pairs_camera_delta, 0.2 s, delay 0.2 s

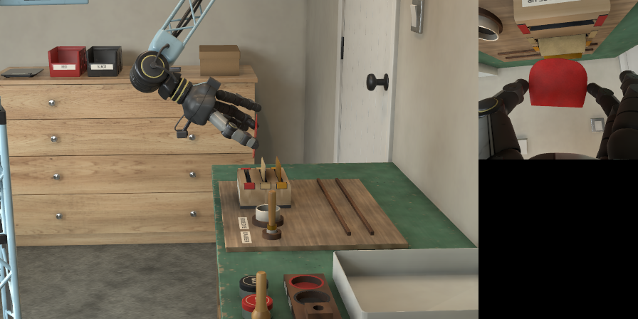R 27 -66 1787, 85 49 18, 2 -37 93, 105, tips 0 -65 176, 30 109 168, 0 63 178, -30 109 168. Camera 569, 0 -97 -25

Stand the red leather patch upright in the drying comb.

position x=-18 y=+27 z=+20 rotation rx=-7.3 ry=-2.5 rz=-6.4 grip=-15 thumb thumb_x=+0 thumb_y=+3 thumb_z=+0 index index_x=+0 index_y=+0 index_z=+0 middle middle_x=+0 middle_y=-5 middle_z=+0 ring ring_x=+0 ring_y=+0 ring_z=-1
